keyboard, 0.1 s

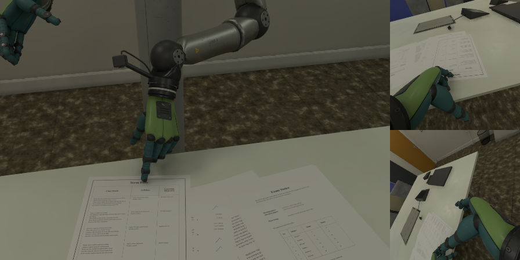R -336 325 772, 58 33 -74, -80 42 -43, 96, tips 15 -12 123, 21 106 124, 4 106 125, -13 107 122, -28 104 102. L -119 549 655, -41 91 -7, -31 -7 95, 72, tips 15 12 123, 16 -106 124, 6 -44 75, -10 -40 67, -21 -39 59. Camera 1315, 0 59 81, 100 0 0

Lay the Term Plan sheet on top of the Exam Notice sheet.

R> a5 w3 L> d1 f2 x1
